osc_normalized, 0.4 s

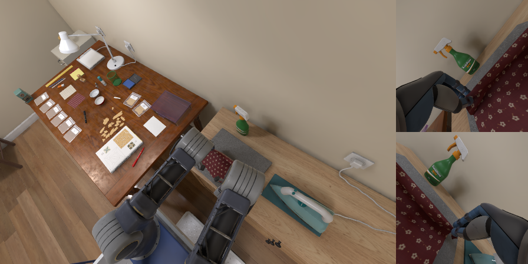R 694 -6 79, 35 -2 -94, 93 -5 35, 0, tips 12 31 106, 18 42 105, 3 41 105, -11 38 102. L 702 222 78, 34 -2 -94, -94 6 -35, 0, tips 14 -29 104, 19 -40 105, 3 -37 104, -10 -38 102. Camera 447 -153 1091, 24 44 -87, 63 -75 -20

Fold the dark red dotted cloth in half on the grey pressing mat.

[-0.271, 0.016, -0.178, -0.024, -0.355, 0.002, 1.00, 0.000, 0.000, 0.000, 0.000, 0.000, 0.000, 0.000, 0.000, 0.000, 0.000, 0.000, 0.000, -0.256, 0.024, -0.187, -0.023, -0.378, 0.004, 1.00, 0.000, 0.000, 0.000, 0.000, 0.000, 0.000, 0.000, 0.000, 0.000, 0.000, 0.000, 0.000]
